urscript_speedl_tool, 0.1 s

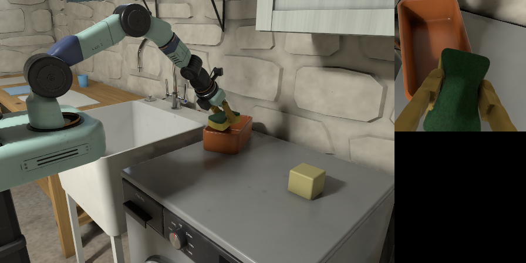R 85 306 952, 45 75 48, 68 5 -73, 41. Camera 447, 0 36 93, 100 1 0

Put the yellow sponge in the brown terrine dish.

speedl(in_tool([0.063, -0.071, 0.078, 0.25, 0.20, -0.62]), a=5)
rq_move(154)
